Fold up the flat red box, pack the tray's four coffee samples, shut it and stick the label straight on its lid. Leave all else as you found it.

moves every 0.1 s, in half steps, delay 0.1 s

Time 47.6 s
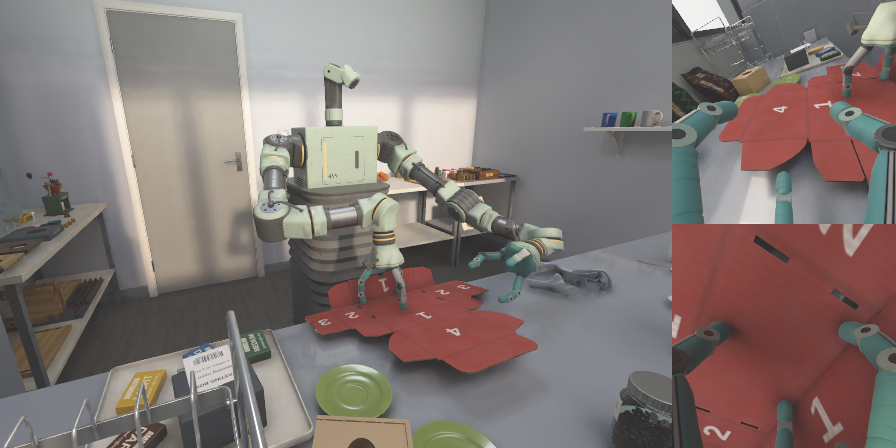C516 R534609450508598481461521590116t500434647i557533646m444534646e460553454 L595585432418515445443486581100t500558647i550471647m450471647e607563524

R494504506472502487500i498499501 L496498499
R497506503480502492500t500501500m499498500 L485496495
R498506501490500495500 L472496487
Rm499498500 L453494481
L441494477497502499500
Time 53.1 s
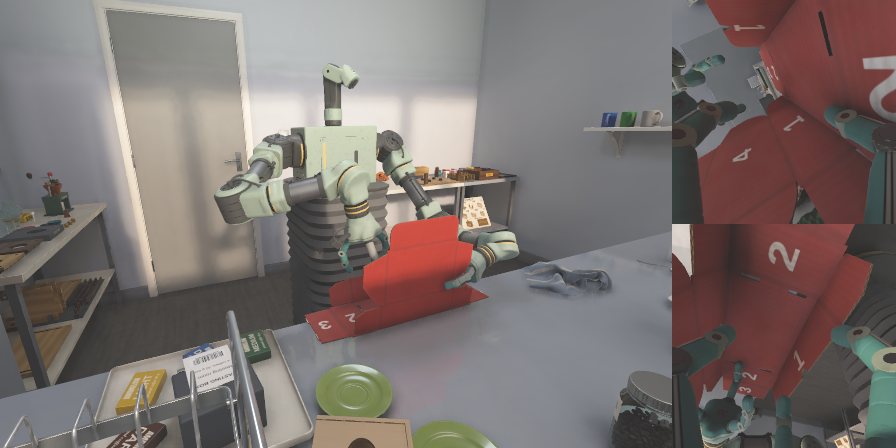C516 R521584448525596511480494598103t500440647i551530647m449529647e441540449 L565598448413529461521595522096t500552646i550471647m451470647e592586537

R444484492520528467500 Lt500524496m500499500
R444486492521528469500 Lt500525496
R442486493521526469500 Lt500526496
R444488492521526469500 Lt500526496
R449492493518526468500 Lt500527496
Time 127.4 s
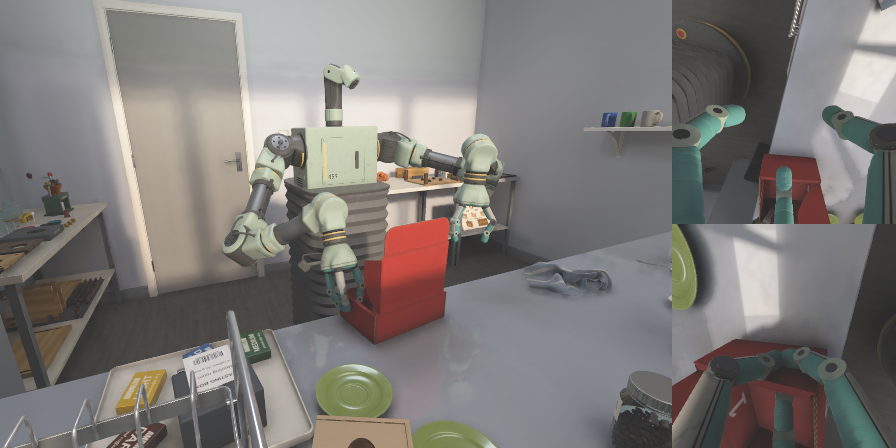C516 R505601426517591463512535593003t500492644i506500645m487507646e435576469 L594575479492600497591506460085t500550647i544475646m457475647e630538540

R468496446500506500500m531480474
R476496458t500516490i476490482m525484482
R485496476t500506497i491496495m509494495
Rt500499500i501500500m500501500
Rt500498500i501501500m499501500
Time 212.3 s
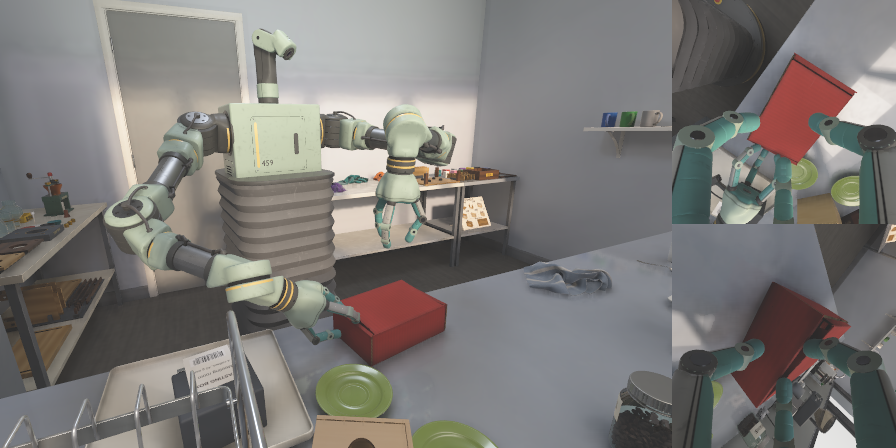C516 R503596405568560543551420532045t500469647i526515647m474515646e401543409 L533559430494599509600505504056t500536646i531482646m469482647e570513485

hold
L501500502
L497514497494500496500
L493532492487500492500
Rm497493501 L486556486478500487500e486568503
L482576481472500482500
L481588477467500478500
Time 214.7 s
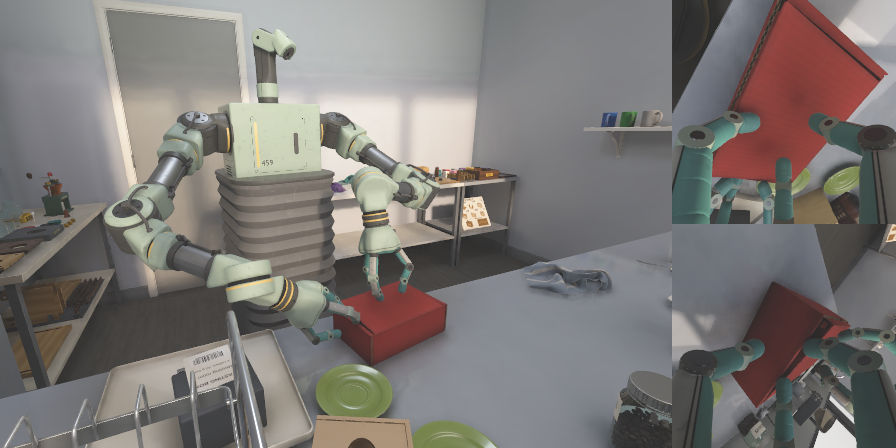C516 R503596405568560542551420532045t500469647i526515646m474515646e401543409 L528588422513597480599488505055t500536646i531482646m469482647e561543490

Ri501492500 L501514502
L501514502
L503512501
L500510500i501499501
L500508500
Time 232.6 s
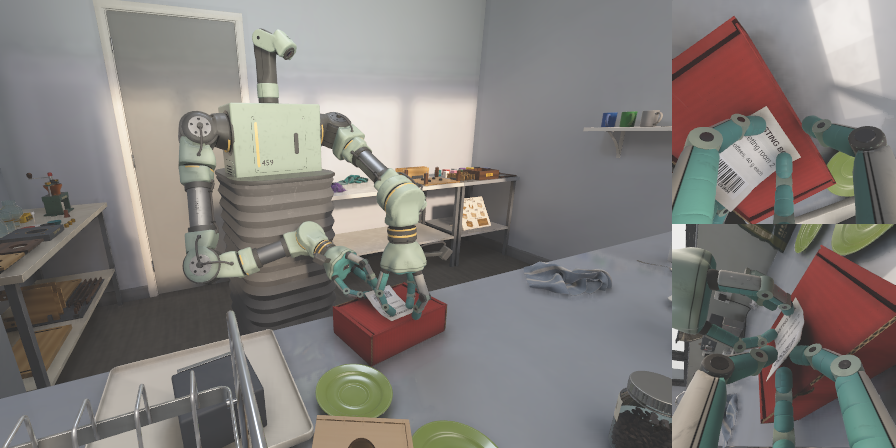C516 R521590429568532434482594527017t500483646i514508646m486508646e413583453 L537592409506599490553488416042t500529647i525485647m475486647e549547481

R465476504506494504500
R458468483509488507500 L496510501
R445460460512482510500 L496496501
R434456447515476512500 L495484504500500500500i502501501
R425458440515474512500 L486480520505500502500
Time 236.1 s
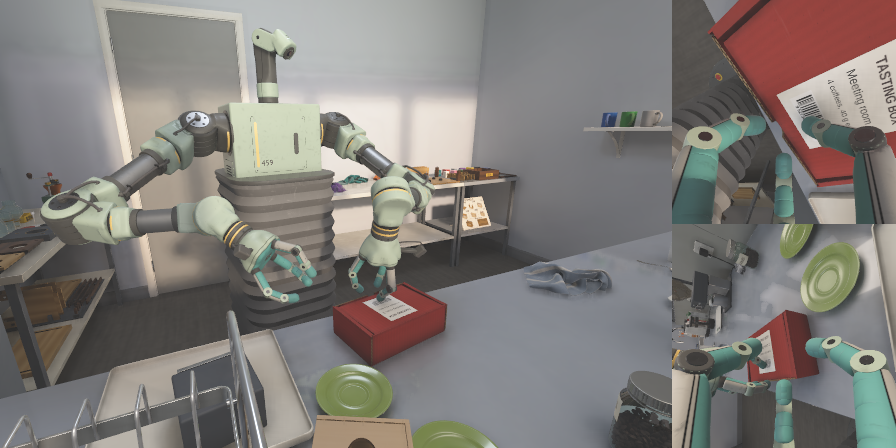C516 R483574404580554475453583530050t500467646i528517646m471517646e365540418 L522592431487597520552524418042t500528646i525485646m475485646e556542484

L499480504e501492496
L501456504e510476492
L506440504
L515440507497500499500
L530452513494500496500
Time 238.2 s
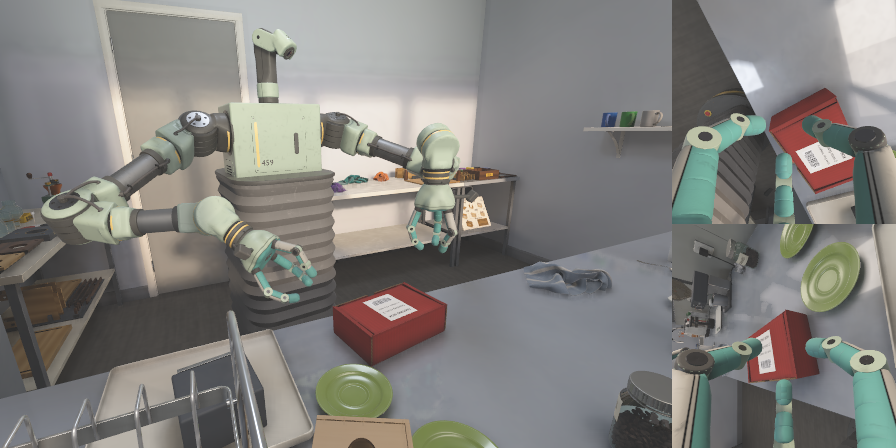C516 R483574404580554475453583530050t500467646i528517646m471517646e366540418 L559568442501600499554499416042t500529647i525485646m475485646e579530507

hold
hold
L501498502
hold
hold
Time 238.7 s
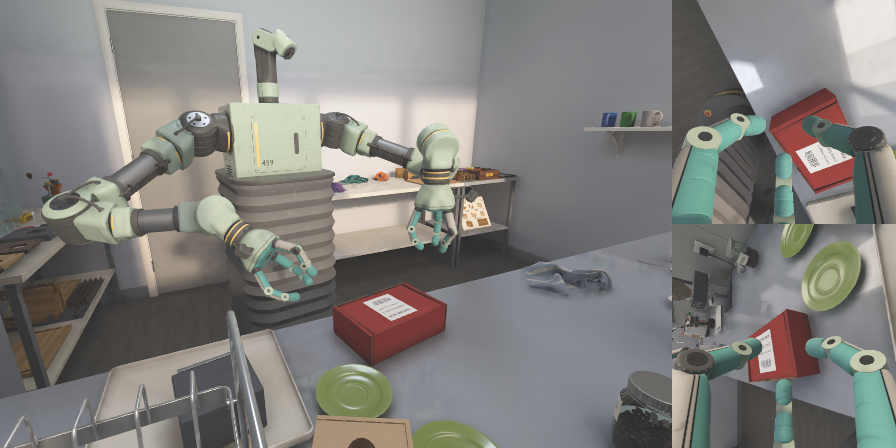C516 R483574404580554475453583530050t500467646i528517646m471517646e366540418 L559568442501600499554499416042t500529647i525485646m475485646e579530507

hold
hold
hold
hold
hold
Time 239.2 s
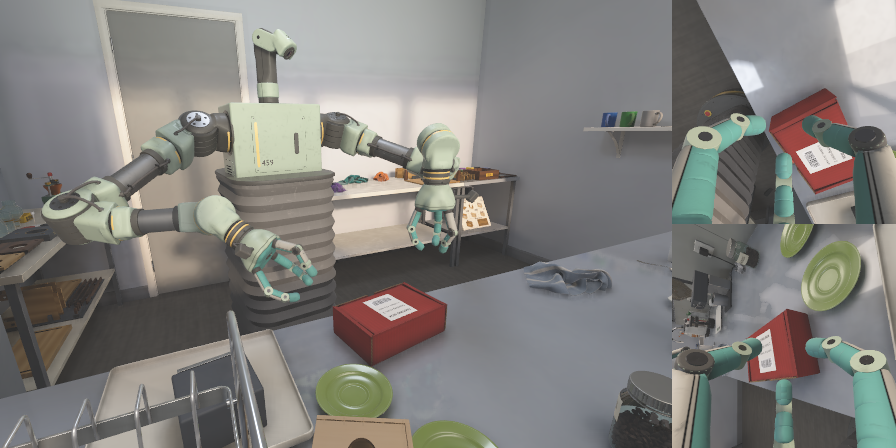C516 R483574404580554475453583530050t500467646i528517646m471517646e366540418 L560568442501600499554499416042t500529647i525485646m475485646e579530507

done
